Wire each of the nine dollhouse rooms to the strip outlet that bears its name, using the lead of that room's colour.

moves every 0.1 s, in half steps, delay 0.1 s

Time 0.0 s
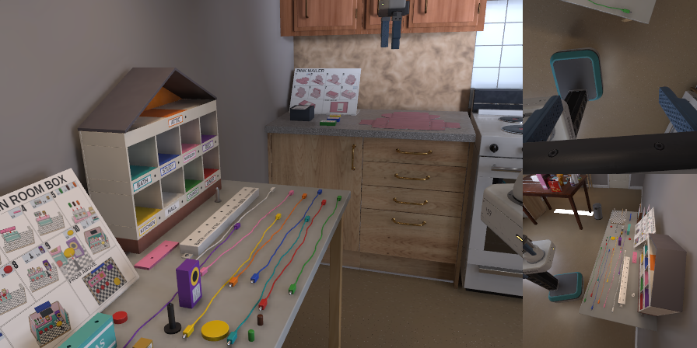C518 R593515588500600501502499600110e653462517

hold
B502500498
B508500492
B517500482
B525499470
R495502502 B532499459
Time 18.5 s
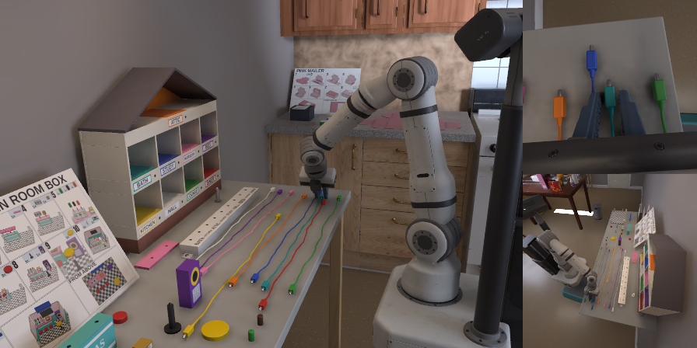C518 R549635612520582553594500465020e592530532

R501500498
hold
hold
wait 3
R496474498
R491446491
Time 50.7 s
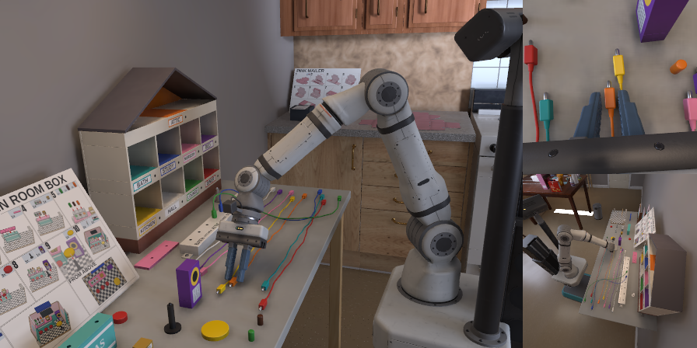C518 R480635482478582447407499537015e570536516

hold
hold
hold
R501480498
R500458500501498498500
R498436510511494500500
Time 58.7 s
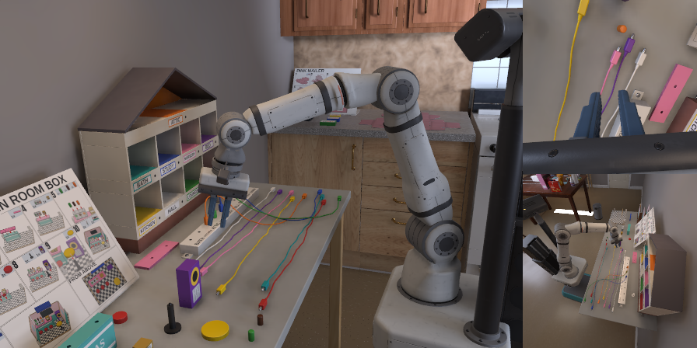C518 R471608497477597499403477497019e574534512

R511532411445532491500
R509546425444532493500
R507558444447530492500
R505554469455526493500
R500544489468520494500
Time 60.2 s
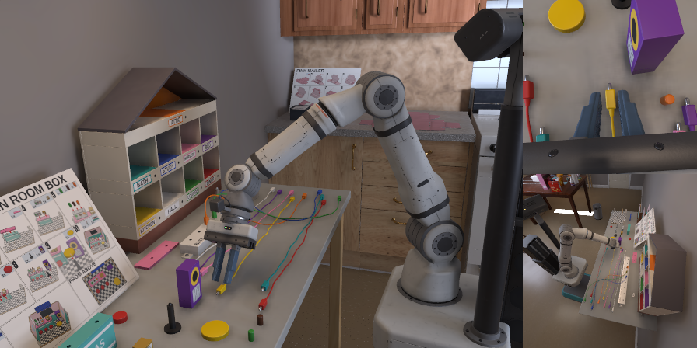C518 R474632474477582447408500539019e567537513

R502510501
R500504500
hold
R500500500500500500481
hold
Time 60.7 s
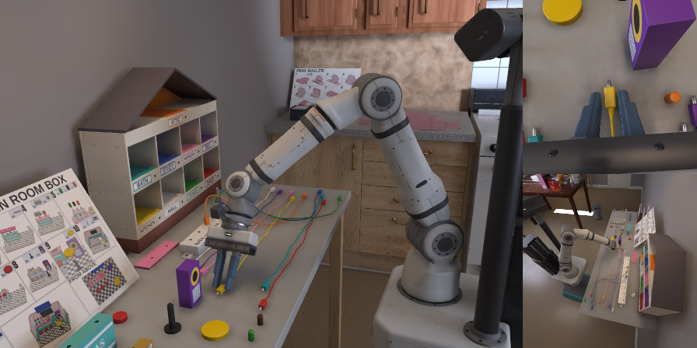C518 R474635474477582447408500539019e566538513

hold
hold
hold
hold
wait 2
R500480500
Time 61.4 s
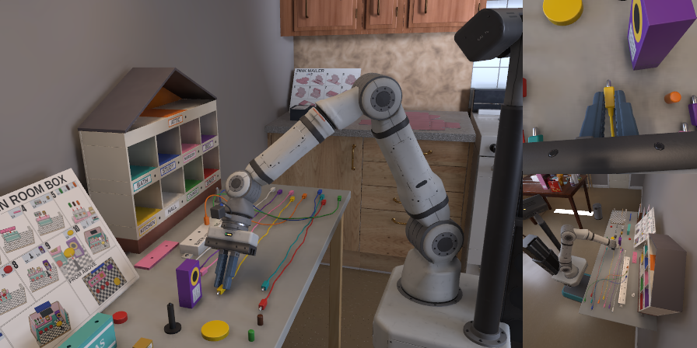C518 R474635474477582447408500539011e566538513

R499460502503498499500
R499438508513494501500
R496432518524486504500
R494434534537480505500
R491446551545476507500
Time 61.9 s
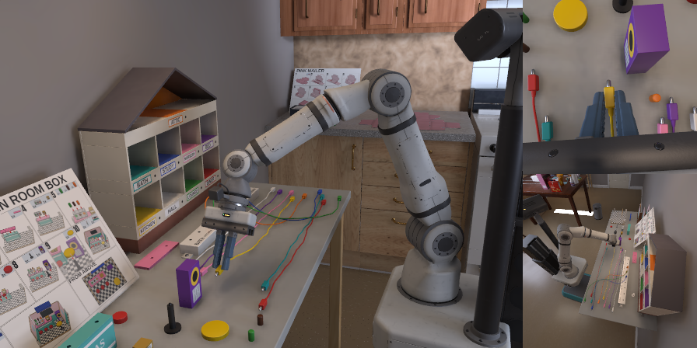C518 R474622477479587456406493533011e571536513

R487464564550476507500
R487478573550474507500
R486492577550474507500
R485498579550474507500
R485500579550474507500
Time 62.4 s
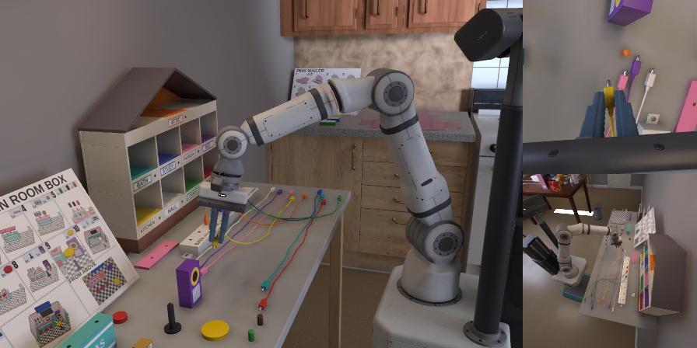C518 R470615495479597492402479504011e572535513

R485502579550474507500
R486504577550474507500
R486504577551474507500
R483506578551472509500
R481508577549472508500
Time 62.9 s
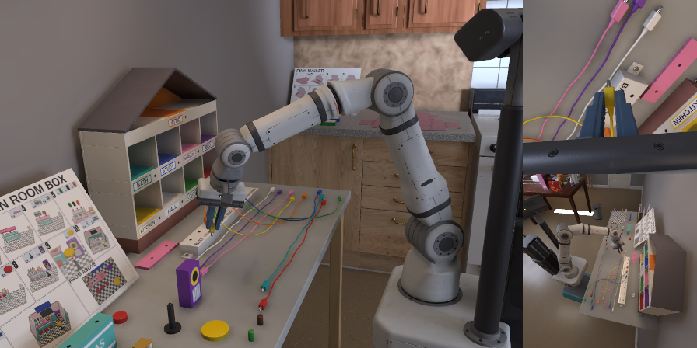C518 R466615515470591529406478472011e571535512

R475510576550474507500
R470512572550474507500
R466514566550474507500
R467516555548474506500
R471514540539478506500
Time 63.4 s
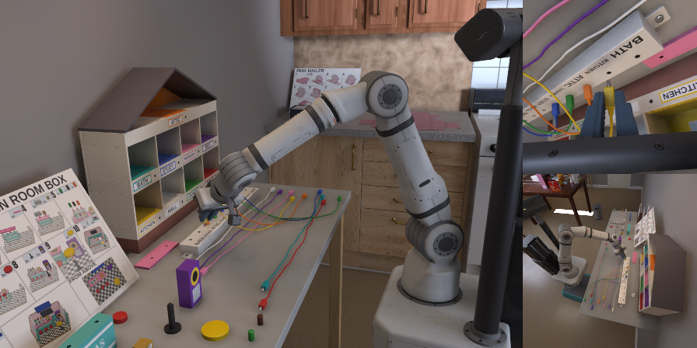C518 R459617534455569557418492444011e569536512

R479512528529484504500
R489506515516492503500
hold
hold
hold
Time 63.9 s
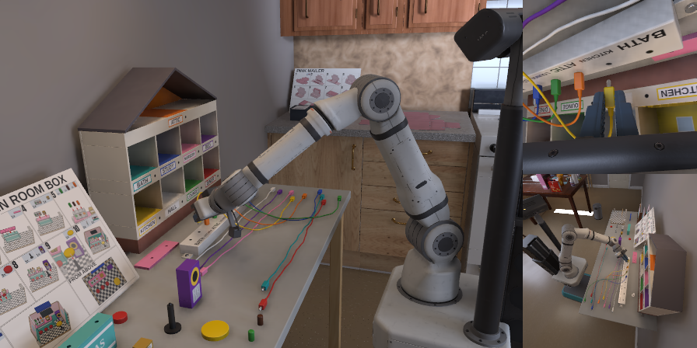C518 R454619539447557563423500436011e565538512

R501512498
R499522497
R499524497
R501520498
R502518501
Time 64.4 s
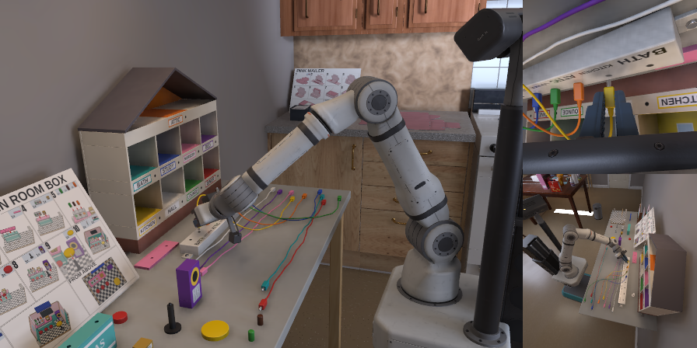C518 R454623538447557563423500436011e563539512

R500520500
R500524500
R500528500
R502528501
R502528501
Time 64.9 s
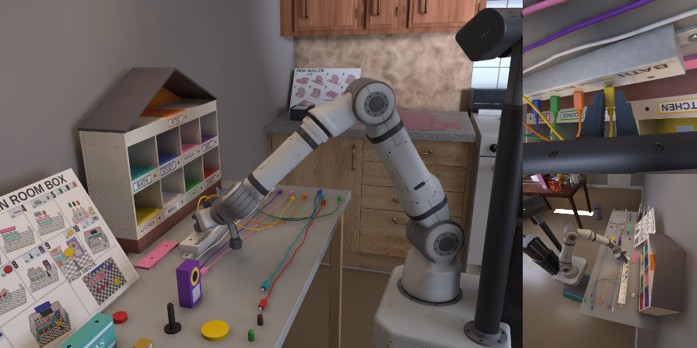C518 R454627538446555564423500436011e561540511

hold
hold
R502510501
R502500501
R502498501
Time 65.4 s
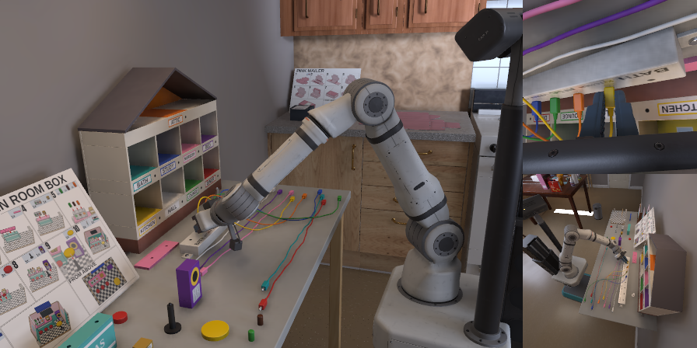C518 R454627538446555564423500436011e561540511

hold
R502498501
hold
R502498501500500500510
R502498501500500500508
R502500501
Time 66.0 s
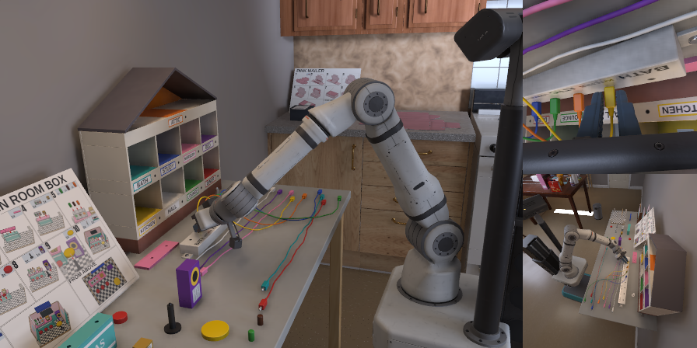C518 R454626538447557563423500436019e561540511

R500502500
hold
hold
R500500500
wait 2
R513488486
R525474467498500499500
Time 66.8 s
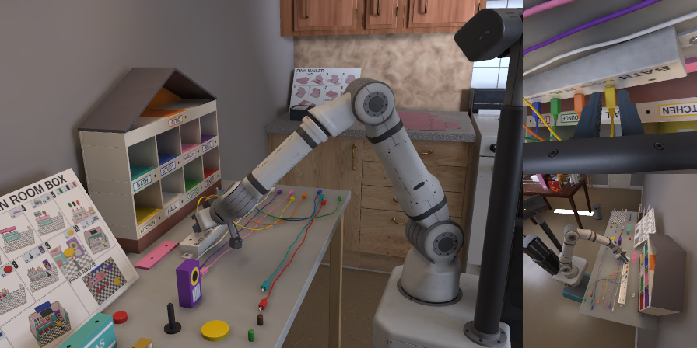C518 R455627538447557563423500436019e561540511

R540460450488506497500
R546456441474514495500
R549456434460520491500
R551458431450524489500
R549460428446526489500
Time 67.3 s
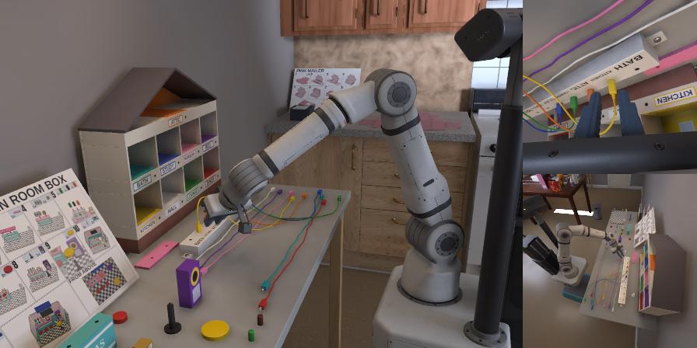C518 R466616524456572554417491445019e572535510

R550462426444526488500
R551470424444526488500
R551476424444528488500
R554486423445528486500
R554494423445526486500
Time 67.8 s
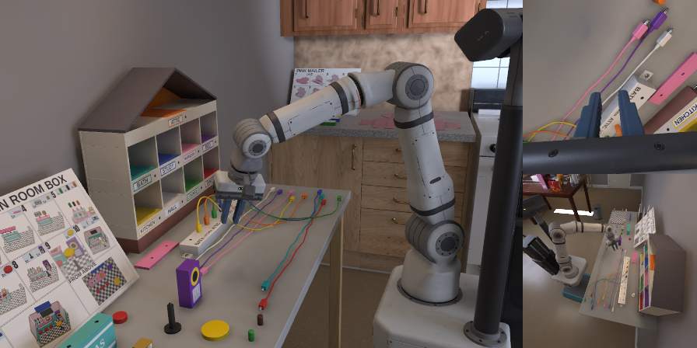C518 R479608505473594521406479474019e582532512

R554504423444526488500
R554512423444528488500
R553524425444528488500
R549534428445526486500
R541546442445526486500
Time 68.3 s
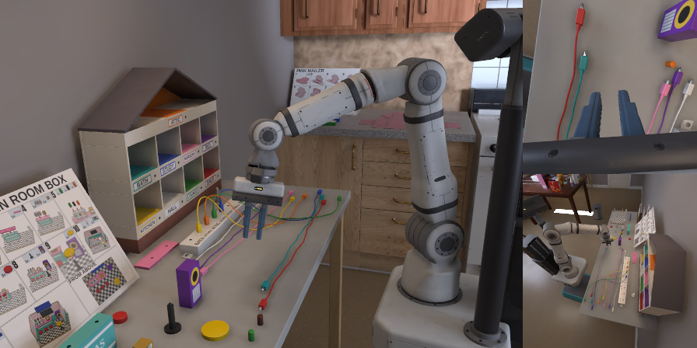C518 R493612485483596478401484506019e590530514

R530556457446526489500
R517554477456522491500
R508542492468516493500
R500522500482510496500
R500508500
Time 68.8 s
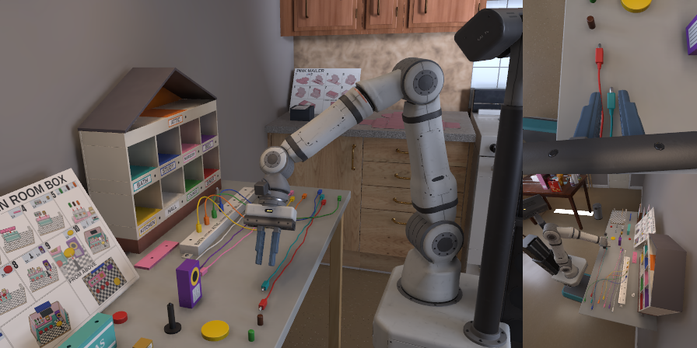C518 R499624477484583446404499527019e589530516

hold
hold
R500520500501506498500
R498538499501510498500
R498546499
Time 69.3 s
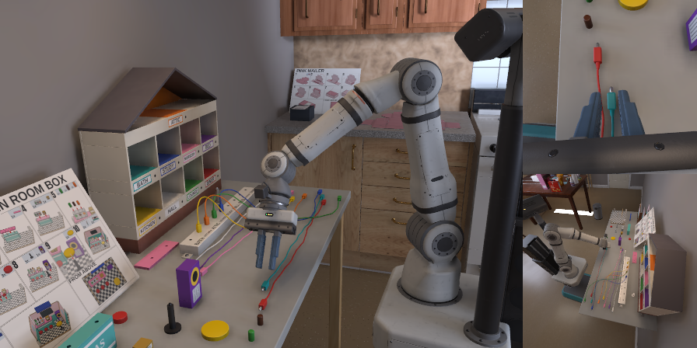C518 R499627477483582446405500531019e588530516

R500542500500504500500
R502530501
R502520501500500500500
R500510500
R500506500
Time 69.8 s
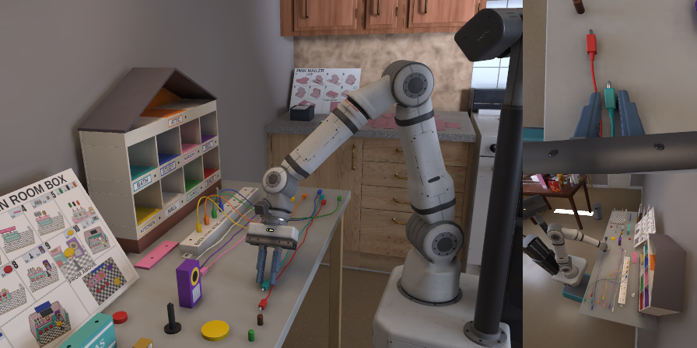C518 R498635476481582446406500533019e584531515

R500502500
R500502500500500500481
hold
hold
hold
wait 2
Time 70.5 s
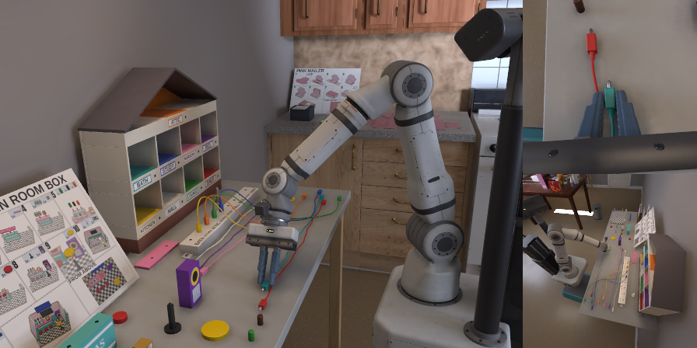C518 R499635476481582446406500533012e583531515

hold
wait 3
R497480501
R497456503502500501500
R490432509514494504500
R481424518526486505500
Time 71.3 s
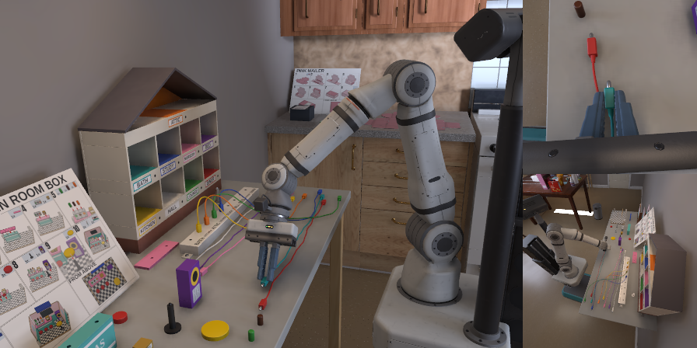C518 R498631477481582446406500533011e586531516

R466432533541478507500
R453450547549474508500
R442470557553472508500
R437486562555472509500
R437498564556474512500
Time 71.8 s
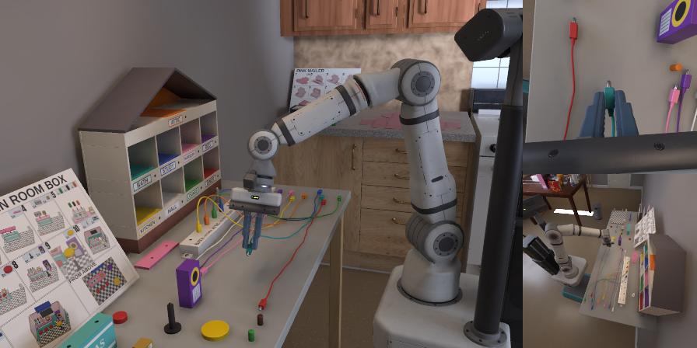C518 R489616486483595475402486512011e586531514

R437502564556472512500
R437502564554472511500
R436502566554472511500
R439504565554472511500
R439506565556472512500
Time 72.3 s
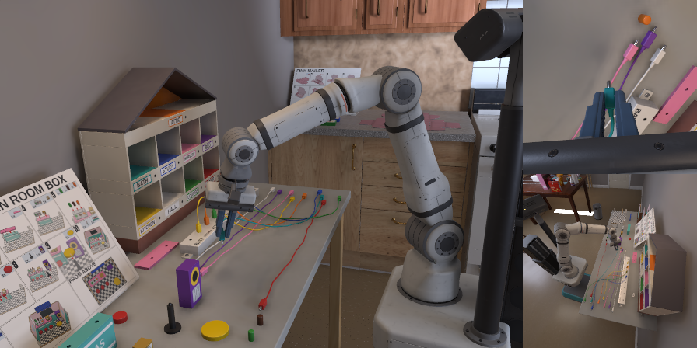C518 R472616503475595518405479479011e574534511

R439510565556472512500
R440512565555472509500
R446514563555470509500
R451516557552472510500
R463516543544476509500
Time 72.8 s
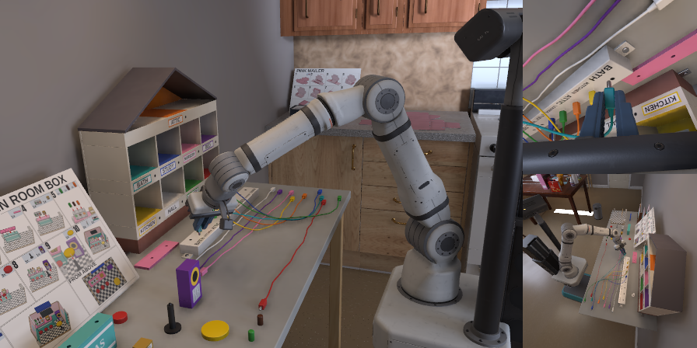C518 R455618522456571555417491445011e563539508

R475512531532482506500
R487508518518490504500
hold
hold
hold
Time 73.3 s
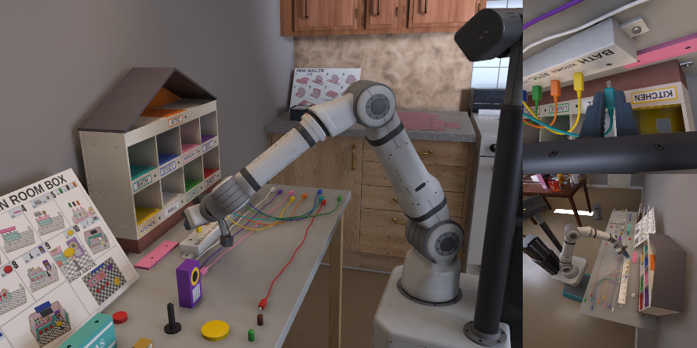C518 R450620527447557563423500436011e561541507

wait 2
R502510496
R501520494
R500522496
R501520498
R502520501
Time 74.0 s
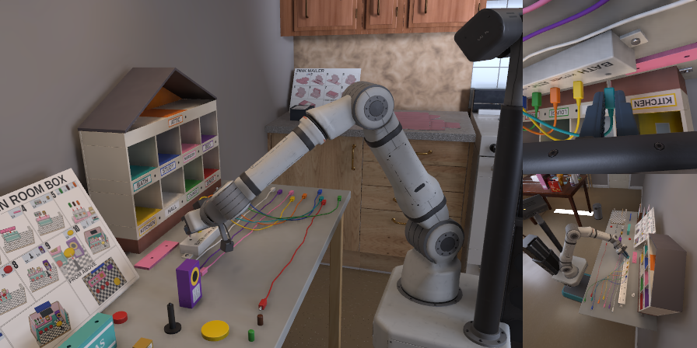C518 R450623526447557563423500436011e559542507

R500522500
R500522500
R500526500
R500528500
R500522500
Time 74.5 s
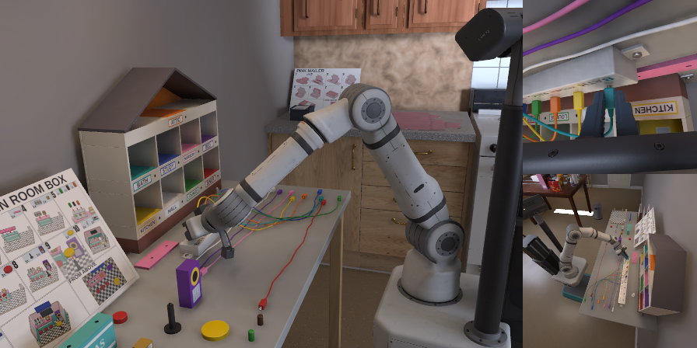C518 R450627526446556563423499436011e557543506

R502522501
hold
hold
R500510500
R500500500
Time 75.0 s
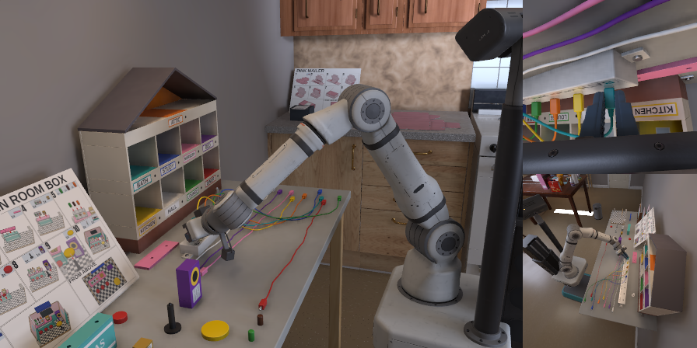C518 R450627526446555564424499435011e557543506

R500498500
hold
hold
hold
R502500501500500500510
R502500501500500500508
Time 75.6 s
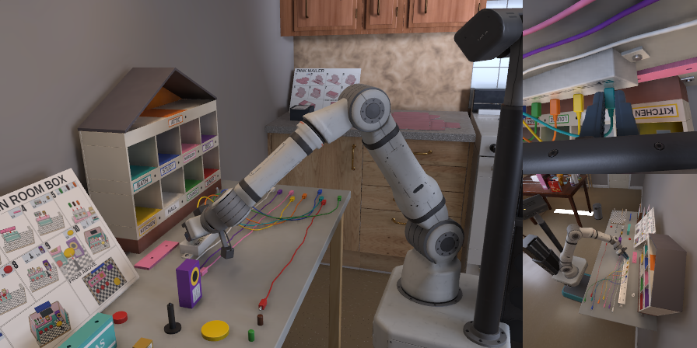C518 R450627526447557563423500436011e557543506

hold
hold
hold
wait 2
R510490487
R523476473499502502500
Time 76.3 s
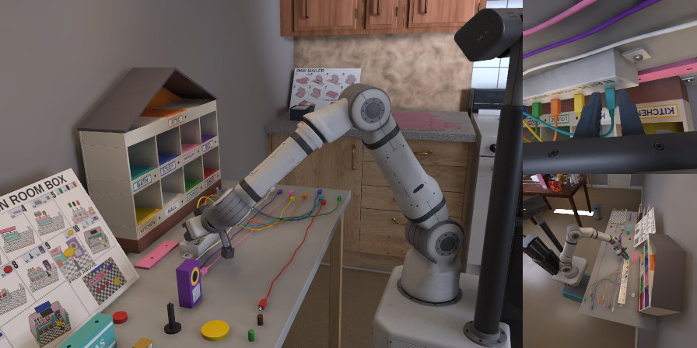C518 R450627526447557563423500436019e558543506

R535458461496512509500
R539446456491522516500
R540440459487534525500
R541434468484542532500
R538430484480546535500
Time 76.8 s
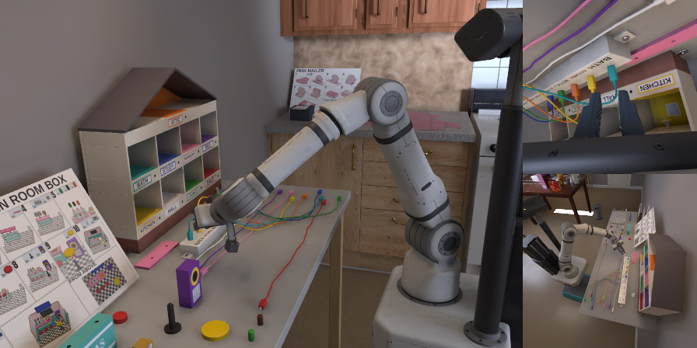C518 R460614516451555568414484451019e565539504

R536430503480546535500
R534444532482546536500
R534462557483546534500
R533480574481546533500
R531490579481546533500
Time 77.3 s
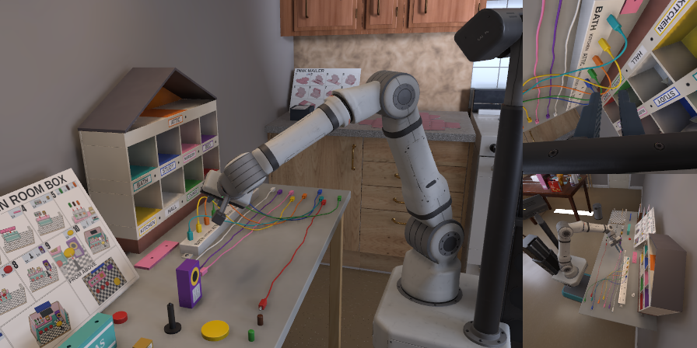C518 R469600523464554576413450494019e572536505

R525496581483546534500
R525500581482546536500
R525500581482544536500
R525498581480544535500
R525498581481546533500
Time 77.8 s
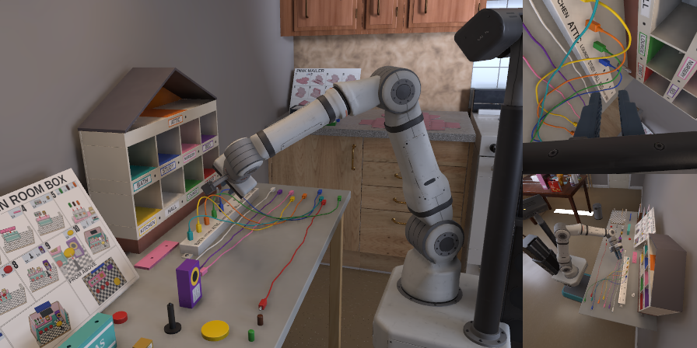C518 R476600544478559578440429536019e575534512

R523500580481546533500
R523500580483546534500
R525500581482546536500
R525500581486546536500
R525498581491546535500
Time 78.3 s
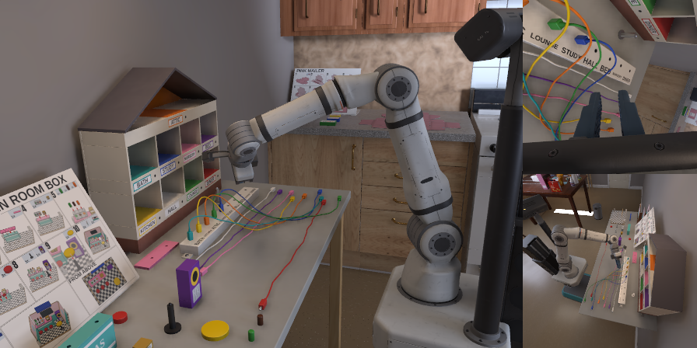C518 R483600566490567574485426565019e577533518

R524500579494548532500
R525500581499550532500
R525504581501550533500
R528508580501550533500
R529510578501550533500
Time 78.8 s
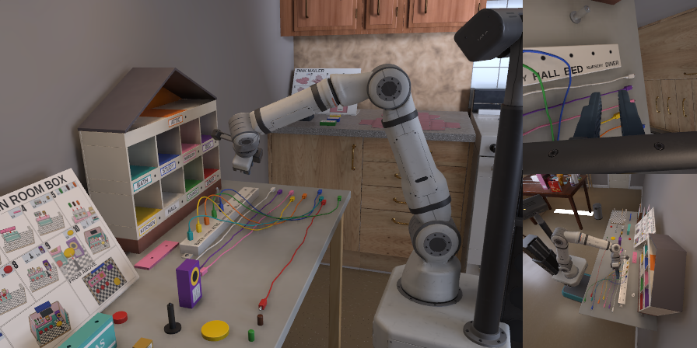C518 R489600587502568573537432563019e576534524

R529512578501550533500
R529516577501550533500
R529520577501550533500
R530522575501550533500
R530524575501550533500
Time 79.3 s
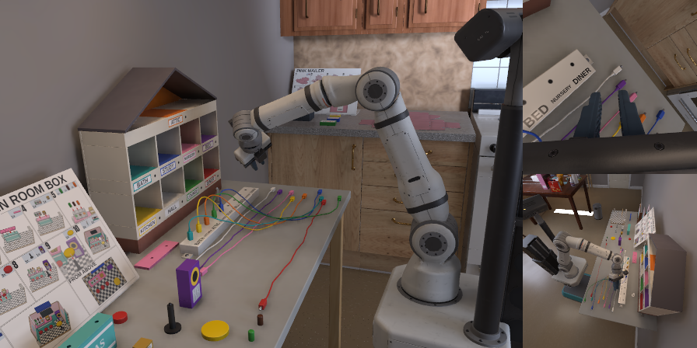C518 R497605608514571569579450536019e572536532

R530524575501550533500
R530526575499550532500
R529532572499550532500
R527540567501550533500
R522550554501550533500
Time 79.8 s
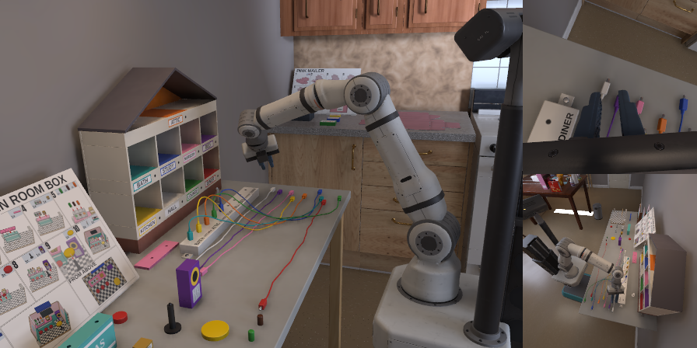C518 R505612627522577560597477494019e568540543

R516554538501548531500
R509548519501538527500
R504536506500528520500
R502518501500516511500
hold
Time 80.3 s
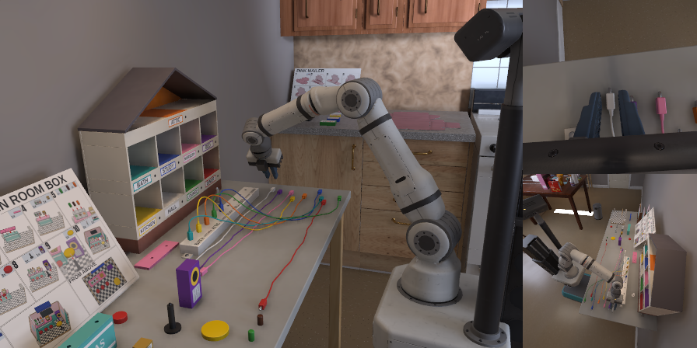C518 R508624634523582553592500460019e565544550

hold
hold
hold
R500518500500498500500
R500536500500496500500
R502544501
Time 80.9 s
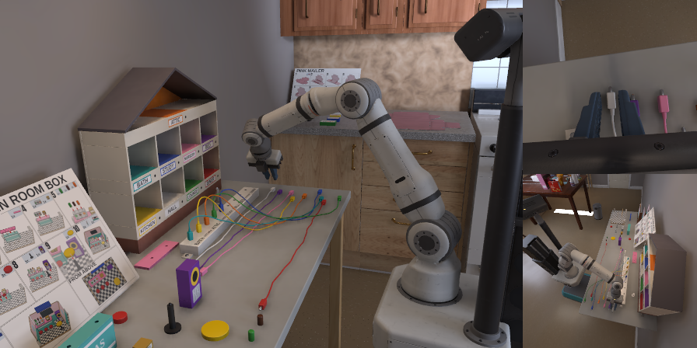C518 R508625634523582553592500460019e564545551

R500538500
R500528500
R500520500
R501512498
hold
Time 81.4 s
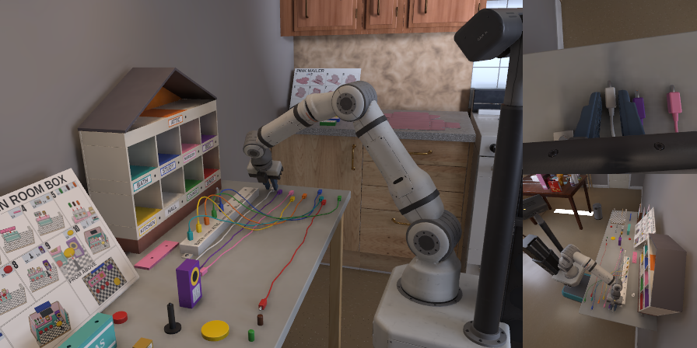C518 R508634634522582553592500461019e562547553

hold
R500500500500500500481
hold
hold
hold
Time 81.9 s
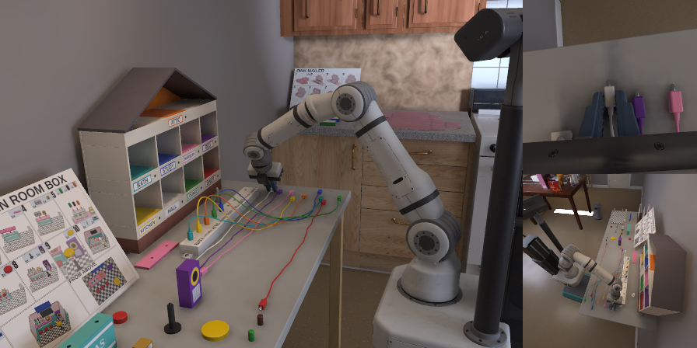C518 R508635634522582553592500461012e562547553

hold
hold
R500482500
R500464500
R498446495494506508500
R496440489486510516500
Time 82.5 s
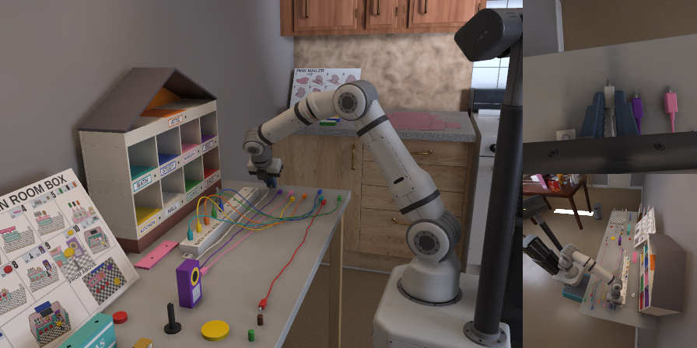C518 R508630634522582552592500461011e563546552

R492438479480516526500
R485446469475520533500
R479458458472522534500
R474470449472522534500
R473482442472522534500
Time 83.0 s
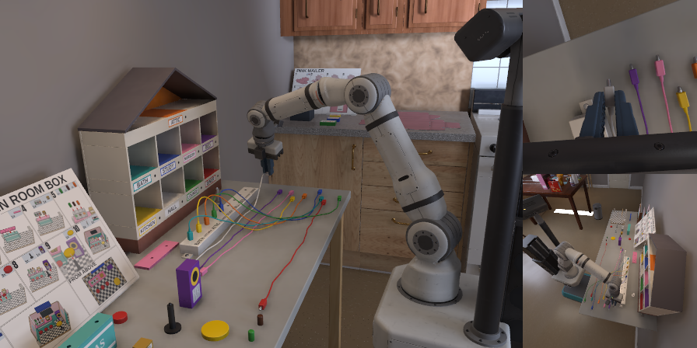C518 R504617626506595532583513445011e570542550

R472492440471520535500
R470498439471520535500
R470500439471522535500
R472502440472522534500
R471502441474522534500
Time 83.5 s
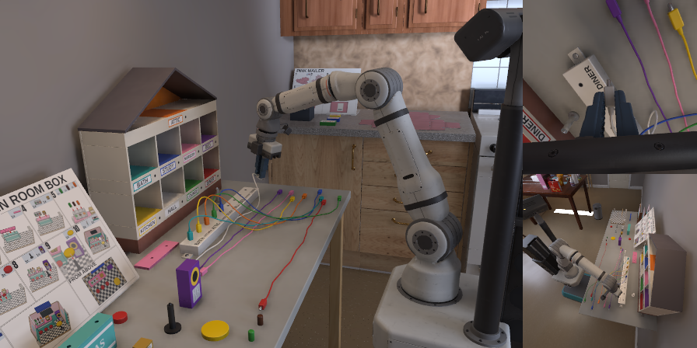C518 R496615610479597509564520426011e576538546

R469500441473522536500
R469500442471522535500
R463504444471520535500
R457506448474520534500
R453508453474520534500
